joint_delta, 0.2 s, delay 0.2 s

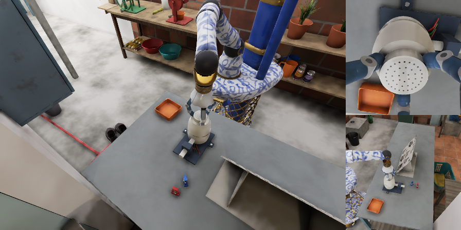R joints -3 40 52 75 -32 79 52, 503 291 166, 1 0 -100, 100 3 1, 51, tips 0 -33 146, 29 17 146, -28 17 146. Torso joints 468. Camera 809 649 716, -29 -58 -76, -86 50 -5

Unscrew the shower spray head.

R541545597498432531064485t500531486i464476476m538480477 T501
